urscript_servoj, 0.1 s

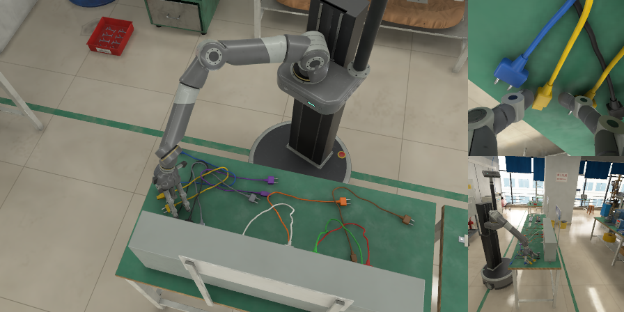R joints 44 74 40 76 -75 39 -71, 751 -224 805, 29 -4 -95, 18 98 1, 33, tips 0 -29 176, 30 124 157, 0 27 178, -30 122 159. Torso joints 842. Base. Camera 1091 554 2471, -35 -35 -87, -64 77 -5
servoj([0.7596, 1.2939, 0.7026, 1.3210, -1.3011, 0.6875, -1.2378])
rq_move(199)
set_thumb([0.000, -0.029, 0.176])
set_index([0.030, 0.124, 0.157])
set_middle([0.000, 0.027, 0.178])
set_ring([-0.030, 0.122, 0.159])
set_torso([0.842])
set_base([0.000, 0.000, 0.0000])

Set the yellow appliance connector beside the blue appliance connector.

servoj([0.7618, 1.2946, 0.7020, 1.3234, -1.3011, 0.6849, -1.2371])
rq_move(209)
set_thumb([0.000, -0.024, 0.176])
set_index([0.030, 0.125, 0.158])
set_middle([0.000, 0.023, 0.178])
set_ring([-0.030, 0.126, 0.156])
set_base([0.000, 0.000, -0.0002])
